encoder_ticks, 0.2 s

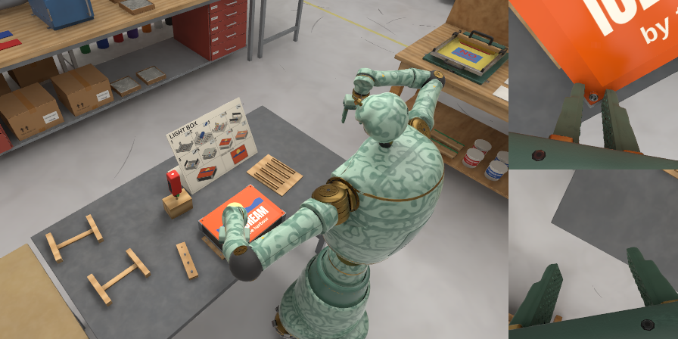R joints 131 76 -115 134 -112 112 -114, 320 -312 310, -1 1 -100, 72 69 0, 66. L joints 71 87 -101 123 -132 74 -25, 290 407 78, -1 0 -100, -72 -69 0, 19. Torso joints 393. Base. Camera -235 899 1305, 46 -50 -73, -70 -72 5
3542,2910,735,3572,768,3317,754,66,2853,3039,898,3450,543,2887,1764,19,393,0,0,2048

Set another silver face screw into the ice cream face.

3541,2909,735,3572,768,3317,754,66,2876,3049,923,3431,575,2923,1707,22,393,0,0,2048
